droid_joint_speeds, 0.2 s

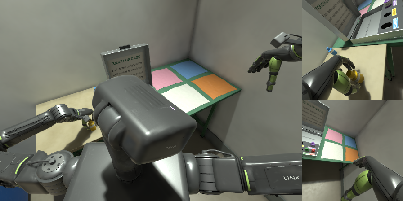R joints 24 117 20 92 116 -94 10, 314 -450 1198, 0 0 -100, 100 0 0, 96, tips 15 -12 123, 21 106 124, 4 106 125, -13 107 122, -28 104 102. L joints 83 88 -85 136 65 -59 40, 380 292 847, 0 0 -100, -97 25 0, 48, tips 15 -16 124, 24 -78 125, 6 -79 125, -10 -40 66, -21 -40 59. Torso joints 293. Base. Camera -129 -58 1497, 73 1 -68, 1 -100 -1

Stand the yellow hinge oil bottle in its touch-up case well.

[0.00, 0.00, 0.00, 0.00, 0.00, 0.00, 0.00, 0.00, 0.000, 0.000, 0.000, 0.000, 0.000, 0.000, 0.000, 0.000, 0.000, 0.000, 0.000, 0.000, 0.000, 0.000, 0.000, 0.00, 0.00, 0.00, 0.00, 0.00, 0.00, 0.00, 0.52, 0.000, -0.018, 0.000, 0.000, 0.013, 0.000, 0.000, 0.014, 0.000, 0.000, 0.000, 0.000, 0.000, 0.000, 0.000, 0.000, 0.000, 0.000, 0.00]
